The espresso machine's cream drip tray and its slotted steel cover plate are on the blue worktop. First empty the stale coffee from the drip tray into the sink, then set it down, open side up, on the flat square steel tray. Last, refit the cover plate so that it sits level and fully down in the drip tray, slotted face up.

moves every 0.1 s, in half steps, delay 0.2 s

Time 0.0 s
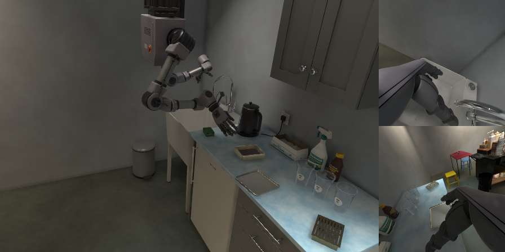C525 R569657594577562511502514401096t515488623i526605624m505606625r484606622l460602603e455624587 L540648807560569542579460453096t515512623i526395624m505394625r484394622l460398603e470634730

hold
L483506498501498498500
L456514493501498494500
L427520485500498491500
L408520478500496487500
L399516469499496484500
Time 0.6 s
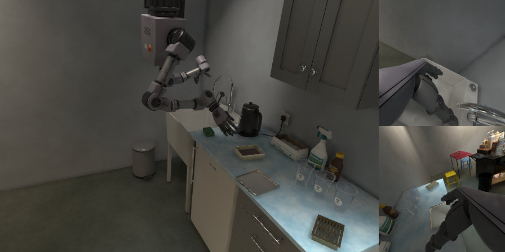C525 R569657594577562511502514401096t515488623i526605624m505606625r484606622l460602603e455624587 L529651805562565543577456455096t515512623i526395624m505394625r484394622l460398603e461636729

L397508464499498484500
L413500465498500486500
L435494469498500490500
L461494480498500495500
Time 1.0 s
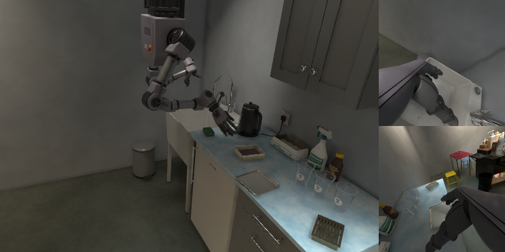C525 R568657594577563511502514401096t515488623i526605624m505606625r484606622l460602603e455624587 L510652797569558543573447456096t515512623i526395624m505394625r484394622l460398603e434637723

L484498492499502497500
hold
L502500501500500500500
hold
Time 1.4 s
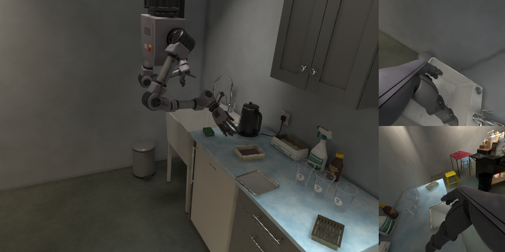C525 R569657594577562511502514401096t515488623i526605624m505606625r484606622l460602603e455624587 L507651796570557543571446456096t515512623i526395624m505394625r484394622l460398603e427636722

hold
R502502501499498502500
R501504503498496504500
R502506505496492507500
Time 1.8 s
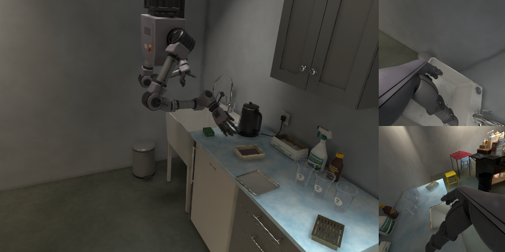C525 R569657594577563511503514401096t515488623i526605624m505606625r484606622l460602603e455624587 L507651796570557543571446456096t515512623i526395624m505394625r484394622l460398603e427636722

R503510508495488511500
R504512509492486512500
R504516511491484513500
R503518515491480518500
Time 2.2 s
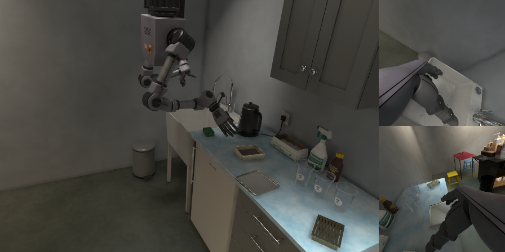C525 R569659595572568514510510401096t515488623i526605624m505606625r484606622l460602603e456624587 L507651796570557543571446456096t515512623i526395624m505394625r484394622l460398603e427636722

R505520516490476520500
R504522518486470522500
R503522520485468521500
R503524521485466521500
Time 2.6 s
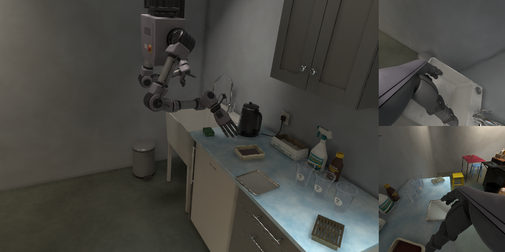C525 R569664599559579519526504404096t515488623i526605624m505606625r484606622l460602603e458625587 L507651796570557543571446456096t515512623i526395624m505394625r484394622l460398603e427636722

R503526524484460523500
R503526524483456525500
R503524526483454525500
R502524528481452524500
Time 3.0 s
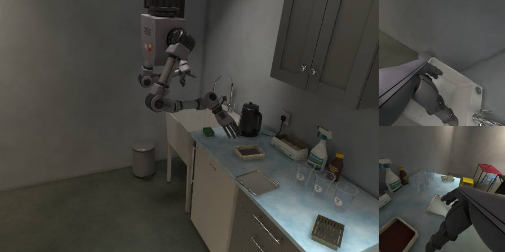C525 R569670604538590523552499414096t515488623i526605624m505606625r484606622l460602603e460627588 L507651796570557543571446456096t515512623i526395624m505394625r484394622l460398603e427636722

R502524528480448521500
R502522528481444520500
R502522528479440519500
R503520529478438516500
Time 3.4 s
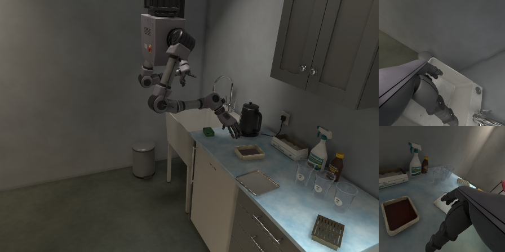C525 R569675610515597519579499439096t515488623i526605624m505606625r484606622l460602603e464628589 L507651796570557543571446456096t515512623i526395624m505394625r484394622l460398603e427636722

R503518529479438514500
R503518526478436511500
R504514527478434507500
R507512526479432505500
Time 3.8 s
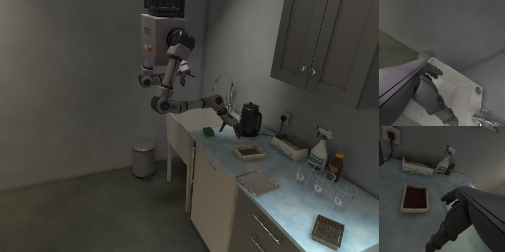C525 R569680616498600504599502486096t515488623i526605624m505606625r484606622l460602603e468630590 L507651796570557543571446456096t515512623i526395624m505394625r484394622l460398603e427636722

R511510528479430501500
R512508524479430498500
R512508524480432495500
R517506524481432493500
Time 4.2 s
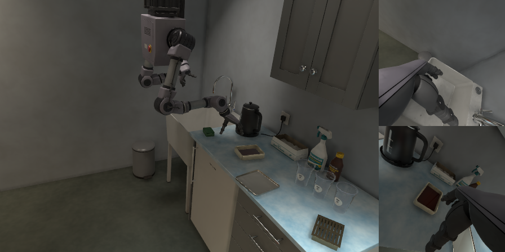C525 R570682620499599489595504529096t515488623i526605624m505606625r484606622l460602603e471632591 L507651796570557543571446456096t515512623i526395624m505394625r484394622l460398603e427636722

R519504525481434488500
R520500526482436486500
R520500526483438485500
R523496525483440480500
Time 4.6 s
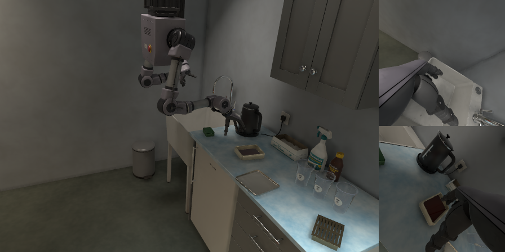C525 R575683625514597479571505570096t515488623i526605624m505606625r484606622l460602603e476633592 L507651796570557543571446456096t515512623i526395624m505394625r484394622l460398603e427636722

R523496525486444479500
R522494527486446479500
R525492526485448477500
R523492525488452476500
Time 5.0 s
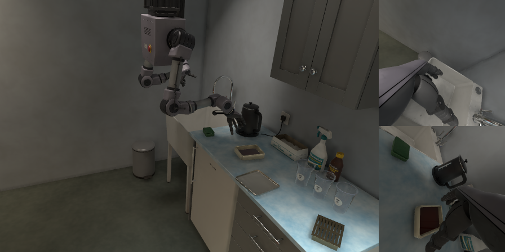C525 R580682631538590479537507593096t515488623i526605624m505606625r484606622l460602603e480634593 L507651796570557543571446456096t515512623i526395624m505394625r484394622l460398603e427636722

R523492525489456477500
R523488525490458475500
R520488523489462477500
R519488521491466478500
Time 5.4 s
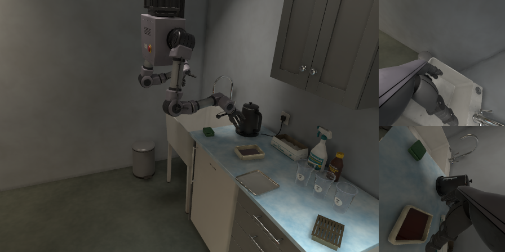C525 R586679637559580487506511599096t515488623i526605624m505606625r484606622l460602603e483635594 L507651796570557543571446456096t515512623i526395624m505394625r484394622l460398603e427636722

R519488521493470478500
R515488519493474478500
R512490517493476483500
R511492514494480486500
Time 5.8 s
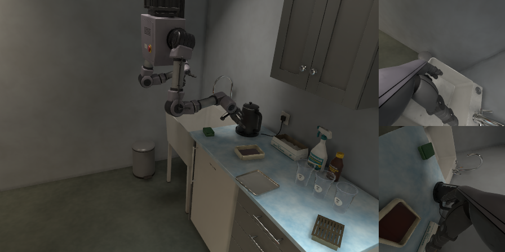C525 R591676642574568499484519597096t515488623i526605624m505606625r484606622l460602603e485635594 L507651796570557543571446456096t515512623i526395624m505394625r484394622l460398603e427636722

R510492512496484487500
R506494510496488489500
R505496507499492493500
R504498505500494496500
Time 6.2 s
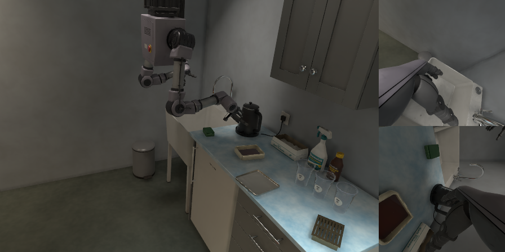C525 R592674645579561505475524594096t515488623i526605624m505606625r484606622l460602603e486635595 L507651796570557543571446456096t515512623i526395624m505394625r484394622l460398603e427636722

R502498501
hold
hold
hold
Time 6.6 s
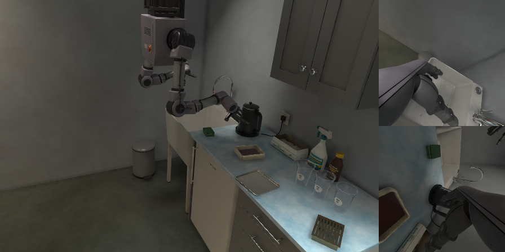C525 R593674645580560507474524594096t515488623i526605624m505606625r484606622l460602603e487635594 L507651796570557543571446456096t515512623i526395624m505394625r484394622l460398603e427636722

Rt500503501i500497501m500496500r500496500l501497501
Rt500507501i499493501m500493500r501493500l501495503
Rt500510501i499490501m500490500r501490500l501493503
Rt500511500i499490500m500490500r501490500l501494503
Rt500510500i499491500m500489500r501490500l501495502
Rt500510500i499490500m500489500r501490500l501494502
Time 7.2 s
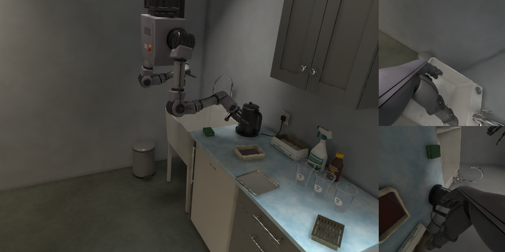C525 R593674645580560507474524594084t515497624i525596626m505597625r485597622l462596606e487635594 L507651796570557543571446456096t515512623i526395624m505394625r484394622l460398603e427636722

Rt500510500i499490500m500489500r501490500l502492502
Rt500511500i499490500m500489500r501489500l502491501
Rt500511500i499490500m500489500r501489500l502490501
Rt500510500i499490500m500489500r501489500l502491500
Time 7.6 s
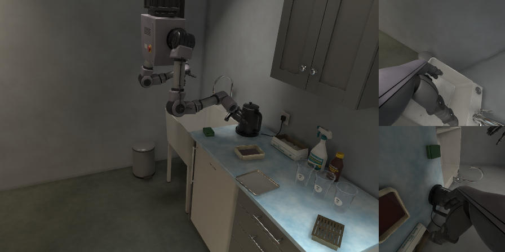C525 R593674645580560507474524594058t515510624i524583626m505583625r486584622l464587609e487635594 L507651796570557543571446456096t515512623i526395624m505394625r484394622l460398603e427636722

Rt500508500i500495500m500495500r500495500l502491500
Rt500502500i500496500m500497500r500496500l501496500
Rt500499500l501496500
Rt500504499i500495499m500497499r500499500
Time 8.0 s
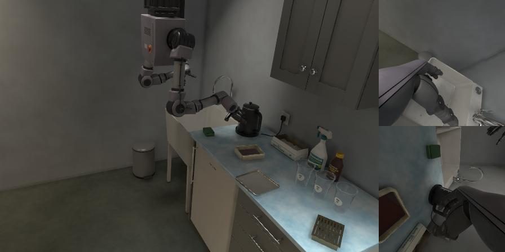C525 R593674645580560507474524594036t515521624i523573626m505572625r487573622l466574609e487635594 L507651796570557543571446456096t515512623i526395624m505394625r484394622l460398603e427636722

Rt500501500i500499500m500499500l500499500
Rt500503500i500499500m500499500l500499500
Rt500500501i500502500m500501500
Ri500501500
hold
R500506500 L500504500
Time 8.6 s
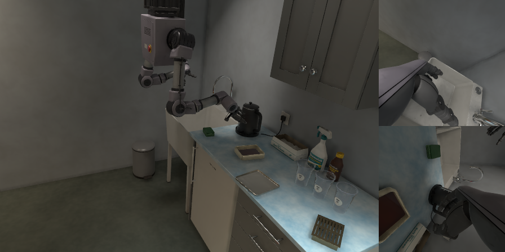C525 R593674645580560507474524594033t515523625i523571625m505571625r487571622l467572609e487635594 L507651796570557543571446456096t515512623i526395624m505394625r484394622l460398603e427636722

R500518500e499518502 L500516500e500516500
R500532500e499536502 L498532499e500534500
R500546500e499546502 L498548499e498546499
R500552500e499544502 L500554500e497544496
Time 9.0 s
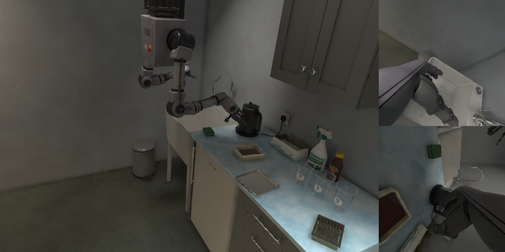C525 R593679645580560507474524594033t515523625i523571626m505571625r487571622l467572609e487639595 L506656796570557543572446456096t515512623i526395624m505394625r484394622l460398603e427639722

R500552500e499544502 L500552500e499542497
R500544500e499542502 L500542500e500542500
R500540500e500542500 L502540501e500542500
R500540500e500542500 L502542501e500542500
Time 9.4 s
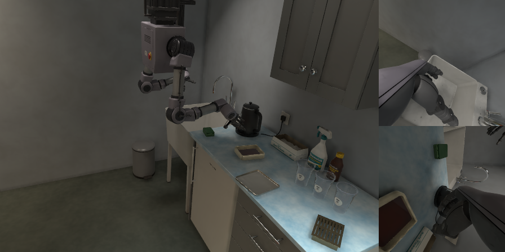C525 R593690645580560507474524594033t515523625i523571626m505571625r487571622l467572609e487648595 L506667796570557543572446456096t515512623i526395624m505394625r484394622l460398603e426648722

R500540500e500542500 L500540500e500542500
R500538500e500542500 L500536500e502542501
R500528500e501540498 L500528500e503542504
Re501522498 Le503524504
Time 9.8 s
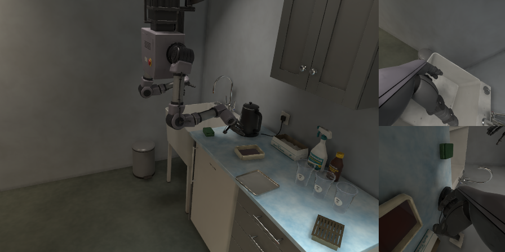C525 R593697645580560507474524594033t515523625i523571626m505571625r487571622l467572609e487657595 L506674796570557543572446456096t515512623i526395624m505394625r484394622l460398603e427657722

hold
hold
hold
hold
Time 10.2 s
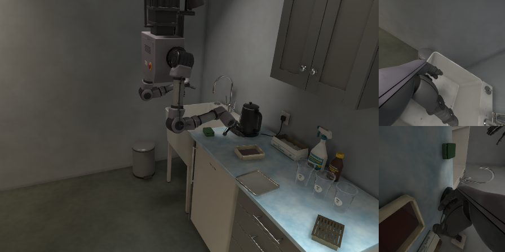C525 R593698645580560507474524594033t515523625i523571626m505571625r487571622l467572609e487660594 L507676796570557543571446456096t515512623i526395624m505394625r484394622l460398603e427660722

R514518503
R530536506498502499500
R540550509
R540556509
R530554506
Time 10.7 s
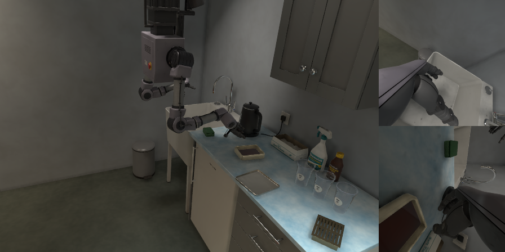C525 R597703646580560506475525594033t515523625i523571626m505571625r487571622l467572609e491661598 L507676796570557543571446456096t515512623i526395624m505394625r484394622l460398603e427660722

R518544505501502498500
R506538501
R503536499500500500500
R503534499
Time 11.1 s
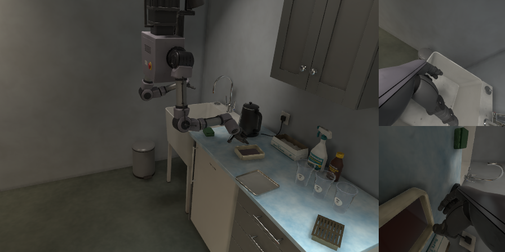C525 R603714648580559505476524594033t515523625i523571626m505571625r487571622l467572609e496661602 L507676796570557543571446456096t515512623i526395624m505394625r484394622l460398603e427660722

R500530500
R499520502
hold
hold
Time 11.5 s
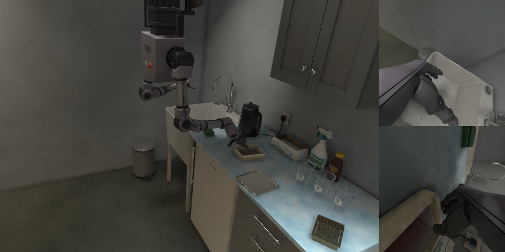C525 R603721647580559505476525594033t515523625i523571626m505571625r487571622l467572609e497662603 L506676796570557543571446456096t515512623i526395624m505394625r484394622l460398603e427660722

hold
Rt500504500i500498500m500499501r500498500l500498500
Rt500507500i499494500m500496501r500495500l501495500
Rt500507499m500495500r500495500
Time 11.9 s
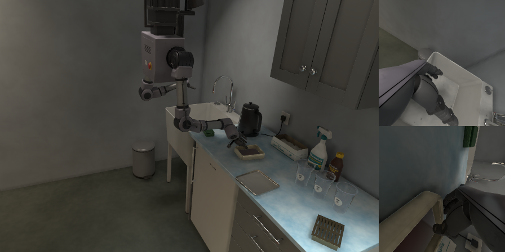C525 R603721648580559505476525594032t515524625i523571626m505571625r487571622l467571609e497662604 L507676796570557543571446456096t515512623i526395624m505394625r484394622l460398603e427660722

Rt500506500i499494500m500494500r500495500l501495500
Rt500505500i499494500m500494500r500495500l501495500
Ri499494500m500494500r500495500l501495500
Rt500505500i499494500m500494500r500495500l501495500
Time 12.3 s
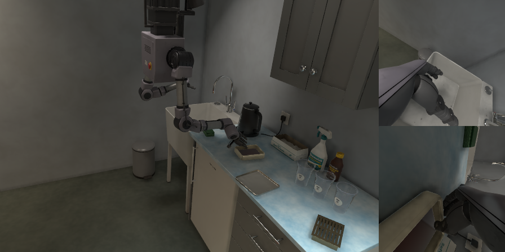C525 R603721648580559505476525594015t515532625i522562626m505563626r488564622l468564609e497662604 L507676796570557543571446456096t515512623i526395624m505394625r484394622l460398603e427660722

Rt500506500i499494500m500494500r500494500l501495500
Rt500506500i499493500m500494500r500494500l501495500
Rt500506499i499493499m500494499r501494500l501495500
Rt500501499i500499499m500494499r501494500l501495500
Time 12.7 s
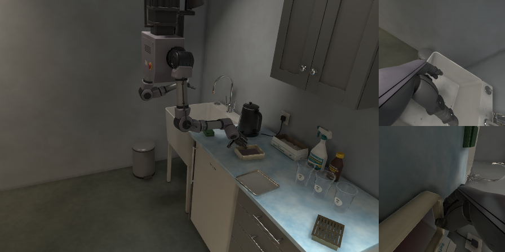C525 R603721648580559505476525594004t515537625i521556626m505557626r488557622l470558609e497662604 L507676796570557543571446456096t515512623i526395624m505394625r484394622l460398603e427660722

Rt501516494i499491496m500497498r501493500l501493500
Rt503529487i499484493m500496497
Rt505537480i498479490m500493495
Rt505535482i498478490
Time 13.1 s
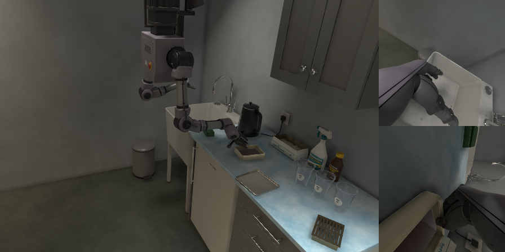C525 R603721647580559505476525594000t515540624i521555626m505553625r489550622l471551610e497662604 L507676796570557543571446456096t515512623i526395624m505394625r484394622l460398603e427660722

R500498500
R500492500m500492496
R500482500t505533482i498476489
R501468498497500501500
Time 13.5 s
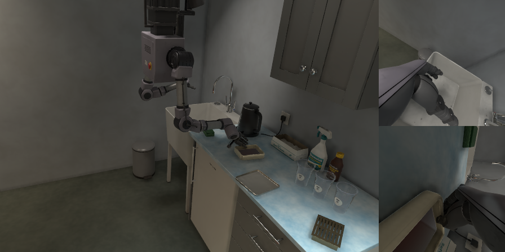C525 R603720648580560506475524594000t515542624i521556626m505554624r489549622l471550609e497662603 L506676796570557543571446456096t515512623i526395624m505394625r484394622l460398603e427660722

R501458498
R498442499496500503500
R495430497495500502500
R486428493495500502500
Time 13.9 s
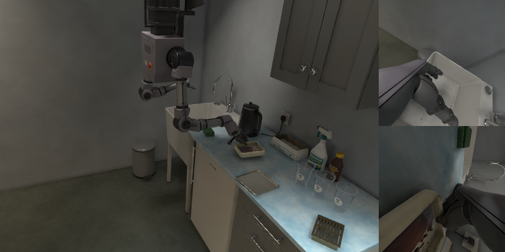C525 R602710647579561505475526593000t516542624i521556626m505553624r489549622l471550609e496661602 L506676796570557543571446456096t515512623i526395624m505394625r484394622l460398603e427660722

R477426488
R466428483497500501500t504532483
R459432479
R457436478
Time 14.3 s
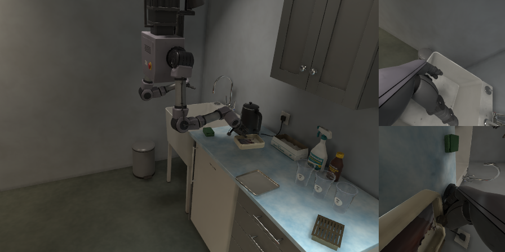C525 R598696645579562503475527593000t516542624i521556626m505553624r489549622l471550609e492660597 L507676796570557543571446456096t515512623i526395624m505394625r484394622l460398603e427660722

R462442478
R469450482
R473460486
R480470490
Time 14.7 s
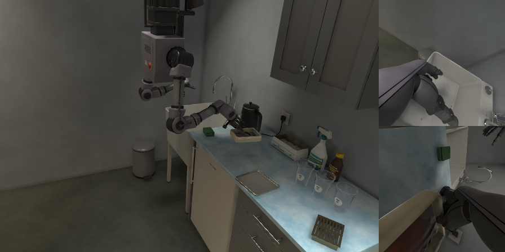C525 R590684641579562503475527593000t516542624i521556626m505553624r489549622l471550609e487657587 L506676796570557543571446456096t515512623i526395624m505394625r484394622l460398603e427660722

R486480493
hold
hold
R500500500
